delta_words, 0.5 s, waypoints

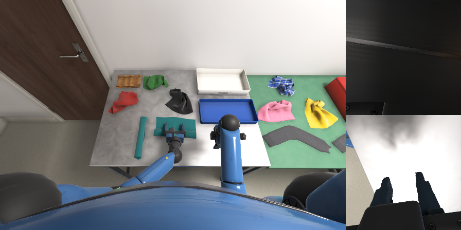R 225 772 275, 0 100 0, 2 0 100, 40. L 13 842 410, 2 38 92, -100 -1 2, 88. Base. Head 0 60. Camera 865, 0 87 50, 100 0 0

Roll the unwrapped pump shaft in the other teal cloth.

R right 0 close 1 L left 1 up 15 near 28 tipright 1 B500500500
